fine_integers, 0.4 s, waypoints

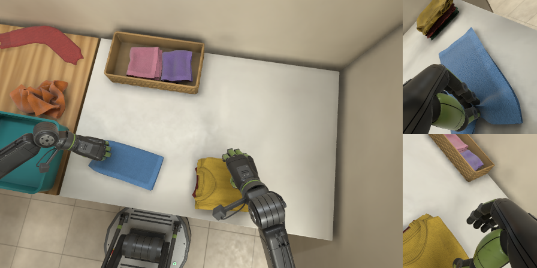R 481 -352 187, -4 6 -100, 91 40 -1, 60, tips 15 9 124, 21 84 125, 4 85 125, -12 85 122, -28 87 110. L 468 128 26, -1 -2 -100, 14 99 -3, 1, tips 15 -35 125, 22 -51 126, 5 -50 125, -12 -47 122, -27 -49 109. Base. Camera 449 -267 897, 19 3 -98, 16 -99 0
48056,-35164,18700,-16795,-25762,-522,6037,1525,920,12407,2078,8448,12521,394,8465,12526,-1232,8477,12190,-2783,8690,10961,46789,12845,2648,-2224,-31238,385,76,1482,-3476,12479,2186,-5084,12584,483,-5020,12547,-1234,-4745,12191,-2725,-4867,10936,0,0,0

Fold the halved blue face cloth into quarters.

48028,-35175,18712,-16795,-25766,-526,6017,1524,909,12382,2075,8430,12520,395,8472,12570,-1282,8408,12135,-2774,8688,10962,46505,11340,5555,-2228,-31277,-470,0,2315,-8439,9348,1776,-2163,10942,500,-3602,11697,-1253,-4778,12185,-2729,-4938,10934,-5,2,2
